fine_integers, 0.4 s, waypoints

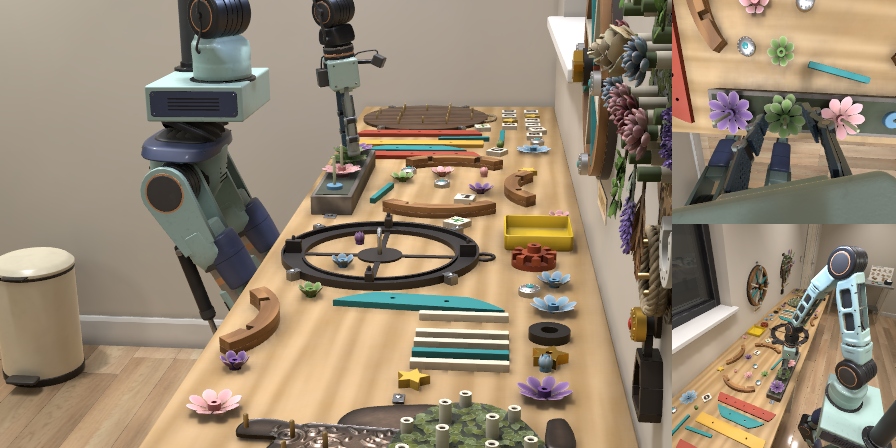R 339 -135 887, 10 4 -99, 32 -95 0, 61. Base. Camera 678 -2303 1368, -16 94 -29, 99 16 -3
33875,-13463,88744,-30771,-5015,-1574,6090,0,0,0

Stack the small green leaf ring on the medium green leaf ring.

33858,-13446,88768,-30837,-4959,-1640,7207,1,23,4
